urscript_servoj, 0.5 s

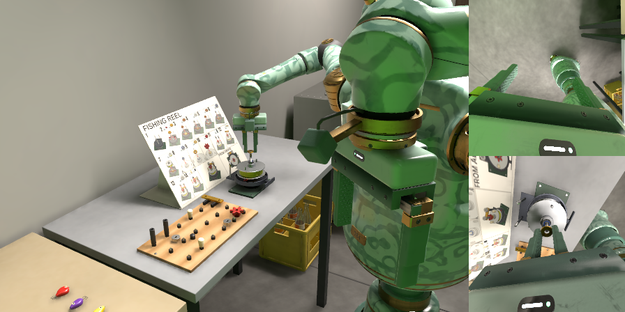R joints 75 118 -88 117 -113 84 85, 219 -561 147, 1 1 -100, -94 34 0, 21. L joints -3 132 18 105 164 -102 55, 391 372 401, 0 0 -100, 0 -100 0, 110. Torso joints 365. Base. Camera 639 707 670, -25 -89 -38, -96 29 -4
servoj([1.3090, 2.0524, -1.5364, 2.0455, -1.9647, 1.4649, 1.4830]) # right
rq_move(205) # right
servoj([-0.0550, 2.3115, 0.3184, 1.8291, 2.8582, -1.7850, 0.9617]) # left
rq_move(0) # left
set_torso([0.365])
set_base([0.000, 0.000, 0.0000])

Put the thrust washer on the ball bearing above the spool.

servoj([1.3090, 2.0446, -1.5568, 2.0416, -1.9676, 1.4408, 1.4956]) # right
rq_move(221) # right
